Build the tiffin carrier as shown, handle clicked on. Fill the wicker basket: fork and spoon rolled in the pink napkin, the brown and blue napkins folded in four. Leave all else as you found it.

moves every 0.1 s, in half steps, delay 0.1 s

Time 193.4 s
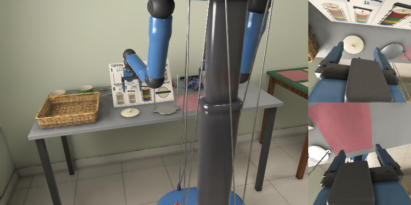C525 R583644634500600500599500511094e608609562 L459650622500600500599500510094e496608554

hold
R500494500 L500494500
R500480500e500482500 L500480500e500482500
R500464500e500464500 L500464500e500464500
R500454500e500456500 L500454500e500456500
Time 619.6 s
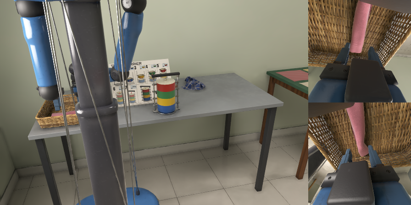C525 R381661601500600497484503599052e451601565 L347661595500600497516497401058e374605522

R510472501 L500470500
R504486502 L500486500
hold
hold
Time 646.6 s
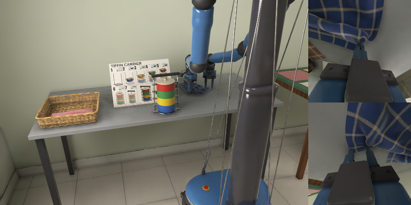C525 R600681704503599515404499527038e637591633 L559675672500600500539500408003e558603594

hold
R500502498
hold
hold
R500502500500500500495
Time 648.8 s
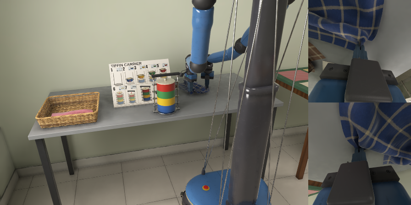C525 R596681706503599515404498527002e634587637 L559675672500600500539500408003e558603594

R502490498498514504500 L504492496504488502500
R504482498496520506500 L508488495504482502500
R506476498496522506500 L510482495506478502500
R508472499495526508500 L511482493506474504500
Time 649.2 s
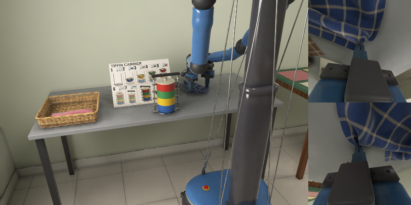C525 R597679705501599513407496538002e635589636 L560673672499600502548503412003e559603591

R508468499495530510500 L511480491506472504500
R510470497495530510500 L515478489508472505500
R510470499495528510500 L519474487508474505500
R510470497495528510500 L529464482508480503500
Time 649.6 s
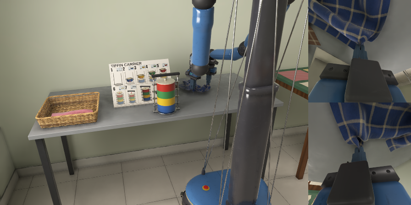C525 R599672705497599510418492557002e639592633 L563668669494600507565509425003e559604587

R512466495495528508500 L540452477510486501500
R525456492497516508500 L546446471512490499500
R537442489501502508500 L550444470512492499500
R547434483504494506500 L552442470510494499500
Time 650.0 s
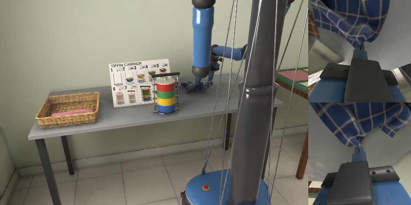C525 R602665704492599508428489569002e643595629 L571659665493599513572514432003e560605579

R553432482506492506500 L554442470510494499500
R555432482506490506500 L552442470510494499500
R553432482506490506500 L550442470510494497500
R551430482506490506500 L550442472513494493500
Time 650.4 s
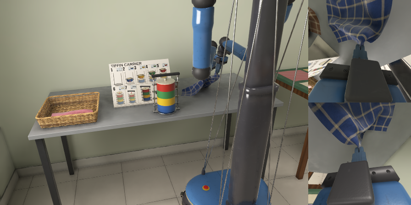C525 R613650700486598512426482565002e652600620 L582646658492597521575520437003e559606573

R550430480505490508500 L552442472513496489500
R550430478507490511500 L550440470513496487500
R548430477509490511500 L548440471513496487500
R544436481507492511500 L546444473513498489500
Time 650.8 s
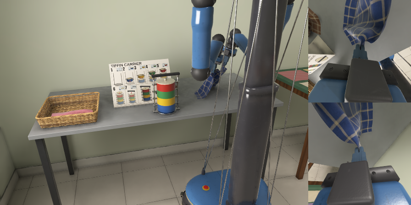C525 R625633695478596516423472557002e657603614 L595631651499595532580520443003e557606569

R537446485505494508500 L540452477511498491500
R527458488506494506500 L529466484509498493500
R519472491504496504500 L519476491
R508486497 L510488495502500498500
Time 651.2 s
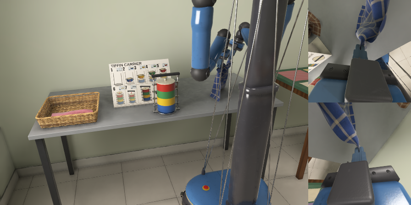C525 R633622692471594520422465552002e661604610 L603622646504592539582519446003e556606568

R502496500500500502500 L504496498
hold
R500500500
hold
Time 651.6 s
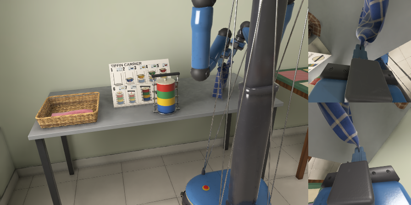C525 R633621692470593520422464552002e661604610 L603621646505592540582519446003e557606568

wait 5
R500498500 L500498500
R500488500e500490500 L500488500e498490498
R500474500e500474500 L500474500e498474498
R500462500e500462498 L500462500e498462498
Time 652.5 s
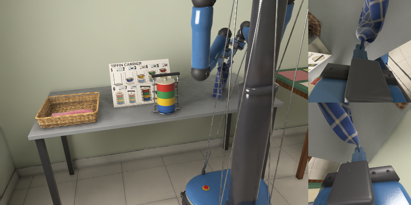C525 R634621692470593520422464552002e661603610 L603621646505592540582519446003e557605568

R500462498e500462498 L500464498e498462498
R500474498e500472498 L500474498e498472498
hold
R500498500
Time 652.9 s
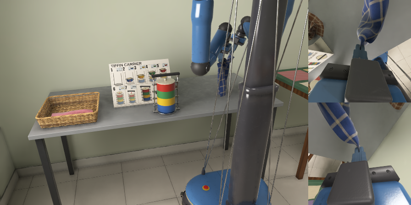C525 R634612692470593520422464552002e661595610 L603613646505592540582519446003e557597568

hold
hold
L500498500
hold
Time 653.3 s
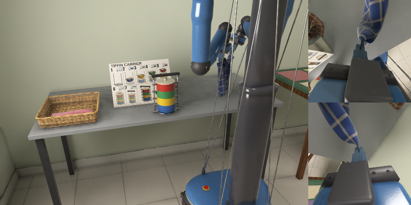C525 R634612692470593520422464552002e661595610 L603613646505592540582519446003e557597568

hold
hold
hold
hold
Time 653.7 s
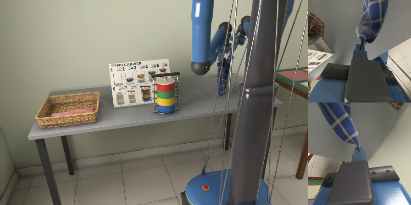C525 R634612691470593520422464552002e661595610 L603612646505592540582519446003e557597568

hold
hold
hold
hold
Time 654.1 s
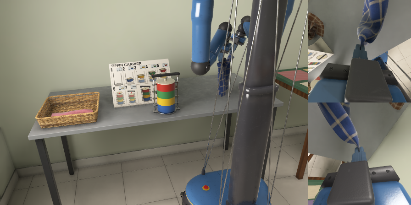C525 R634612692470593520422464552002e661595610 L603612646505592540582519446003e557597568

hold
hold
hold
hold
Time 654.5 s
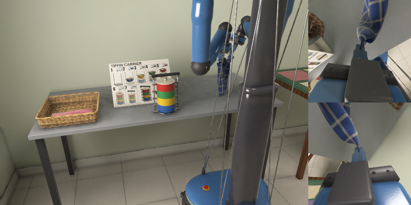C525 R634612692470593520422464552002e661595610 L603612646505592540582519446003e557597568

hold
R504496506502498502500 L498494498502500498500
R507490515 L494488498504500498500
R509486519504500504500 L492484495504500500500
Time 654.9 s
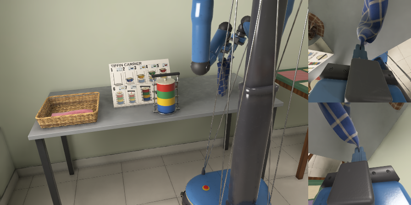C525 R634612692469593520422463551002e661595611 L603612646505591540582519446003e556597568

R511484519504500504500 L493484491504500502500
R511486517504500504500 L495488492504500502500
R507490513 L494490494504500500500
R504494506 L496494496
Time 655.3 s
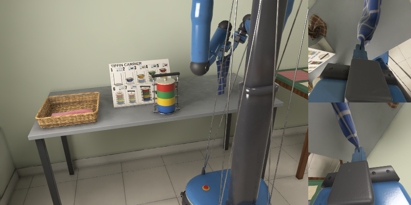C525 R636609696467592522423460550002e662594614 L602609645505590543582521446003e555597567

hold
hold
R500500500
hold
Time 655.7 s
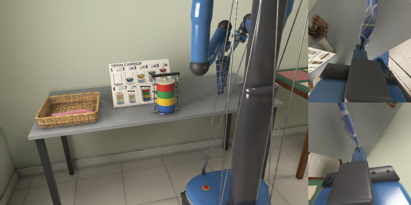C525 R636608697467591523423460550002e662594615 L601608644505590544582522446003e555597566

hold
hold
hold
hold
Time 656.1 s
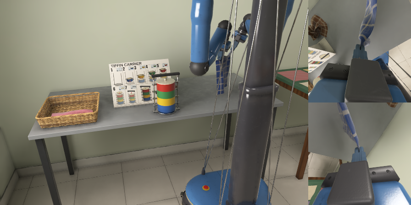C525 R637608697467591523423460550002e662594615 L601608644505590544582522446003e555597566

hold
hold
hold
hold
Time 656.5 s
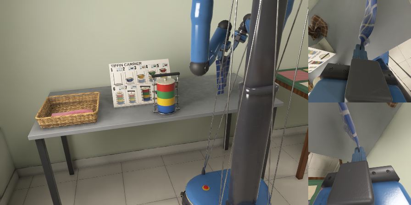C525 R636608697467591523423460550002e662594615 L601608644505590544582522446003e555597566

hold
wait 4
R500506504500502496500 L500506502496500504500
R499516510501504492500 L498516504491498507500
R497524518501504488500 L491526509487498509500
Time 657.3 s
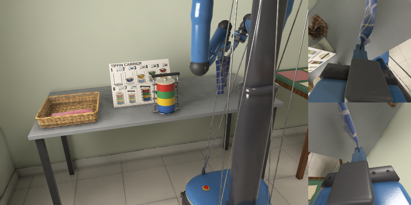C525 R637609697467592523423460550002e662594615 L601608644504590544581522446003e555597567

R490532523501504484500 L485530515483496507500
R480536529501502484500 L476536522481496507500
R468538532499502484500 L468538530483496507500
R457536533499502488500 L457536533485496507500
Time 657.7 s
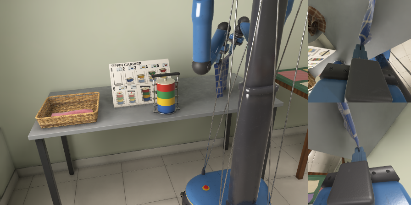C525 R634616702478595524421469552002e659594617 L598616647497595532581521446003e559597571

R449532534 L449534534487498507500
R445534534500500498500 L445534536485498507500
R443536536500500500500 L445536536485496507500
R445538536502500502500 L445540536485496507500
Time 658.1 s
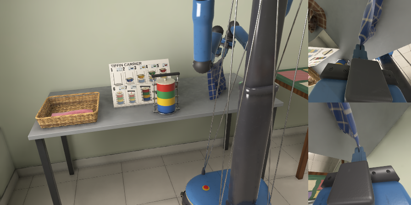C525 R624624710484596523420474553002e654591623 L588624655492597521581519445003e561597576

R447544534502500504500 L447544536485496509500
R447548534504500504500 L449548534489498507500
R449548534504500504500 L449550534
R451550533504500504500 L449550532500500502500
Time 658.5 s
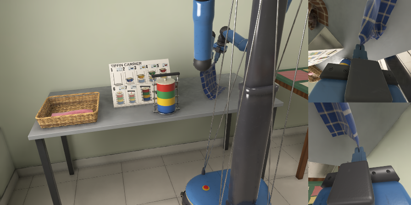C525 R613632717483596523420473553002e650588629 L577632662487599511582517445003e562596583

R454550531504500504500 L452548531
R458546525504500506500 L458546527
R464540521 L466542522
R477532516 L477532514
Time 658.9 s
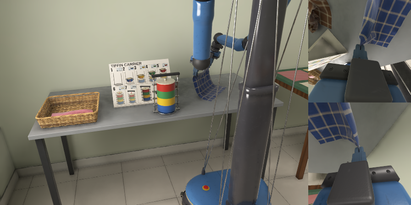C525 R602645724479594526421469552002e645583636 L565645670486598510582517445003e561596586

R485524511502500502500 L487522509
R494512504 L494512504
hold
hold
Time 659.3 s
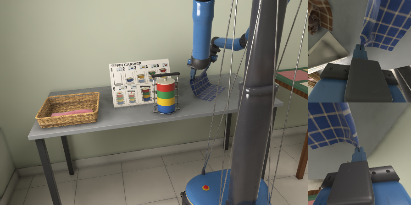C525 R598650727478594526421467552002e642580640 L562650673486598510582518445003e560596587

hold
hold
hold
hold
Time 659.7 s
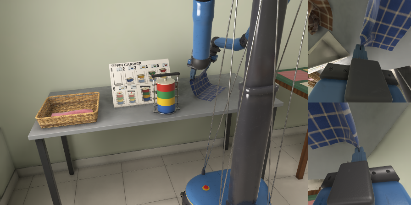C525 R598650727478594527421467552002e642580639 L562650672485598510582518445003e560596587

R504512494498500498500 L504510494496498498500
R511524485494500496500 L511522487494498494500
R522528476492498495500 L518528477493500489500
R532532468492498495500 L525532466493500489500
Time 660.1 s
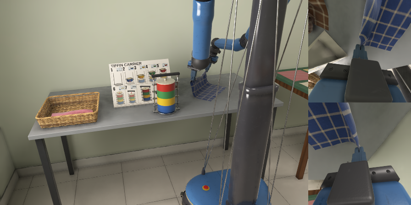C525 R599654725480595524421470553002e642580640 L563653670489599507583513445003e560596587

R543536459490500493500 L535534458493500487500
R550538452489500491500 L544540451491500485500
R554542454489498491500 L548544449489500485500
R555548456489498491500 L550546454489500485500
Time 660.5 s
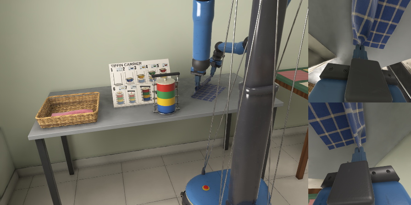C525 R609662716485597517419478554002e646584635 L571662661498600501583502445003e560597583

R551548462489500491500 L547546461491500485500
R545546467489500491500 L542546469493500487500
R532540476491500491500 L532540476493500489500
R519534485495500492500 L521534486495500492500
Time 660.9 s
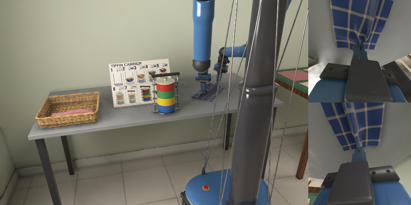C525 R620672708491599508417488555002e649586632 L581672653508599494583490445003e560597580

R508530495496500494500 L508530495498500494500
R500528500496500496500 L498528500
R494520506 L494522504
R494514504500500498500 L494514506
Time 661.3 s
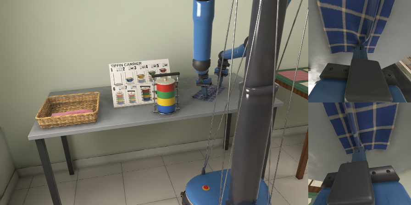C525 R621678707495600505417493556002e648584636 L583678652511599492583486445003e561597581

R496508502 L496506502
L498502500
hold
hold
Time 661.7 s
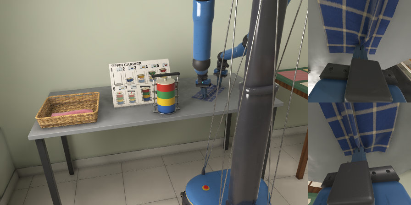C525 R620680707496600505417493555002e646582639 L582680652512599492583486445003e561596582

hold
R504500496500500500514 L504500496500500500514
R511500493500500500532 L511500493500500500532
R515500491 L515498491
R515498489500500500540 L515496491500500500540
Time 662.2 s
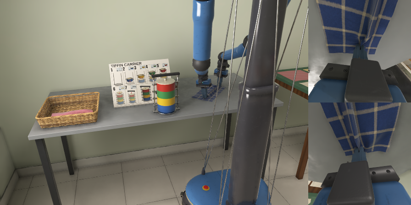C525 R621680707495600506417493555002e647583637 L582680652511599492583486445003e561597582

R513494491500500500539 L513494491500500500540
R511488493 L511488493500500500527
R506474496 L506474496
R504460498 L502460498
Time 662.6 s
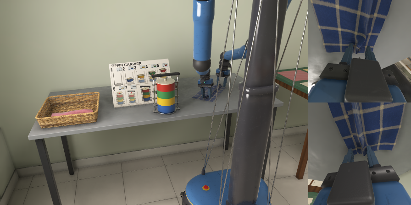C525 R624679705495600505417493555045e650586633 L586679650511599493583487445045e561597580

R505444492498510500500 L493444508500510500500
R507434484498520500500 L485434517500520500500
R510440477498528500500 L478438528502530500500
R512454473498532500500 L473454534502532502500
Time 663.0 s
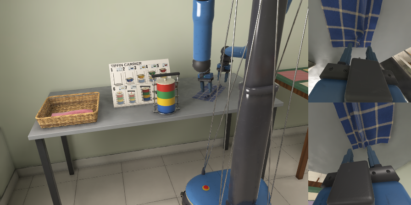C525 R625667703496600505421493561045e652589626 L584667652511599492578487439045e560597579

R509476481498522500500 L482476523502520502500
L493492510
R500500500 L500500500500502500500
L500500500
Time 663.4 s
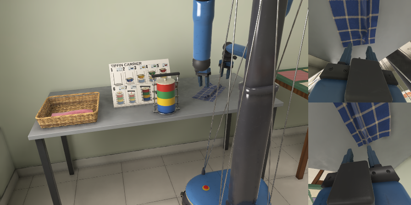C525 R627661699496600505432494573045e654592621 L581661656509599492568488428045e561596583

hold
hold
R500508500e500510502 L500510500e500510500
R500526500e500526502 L500526500e500526500
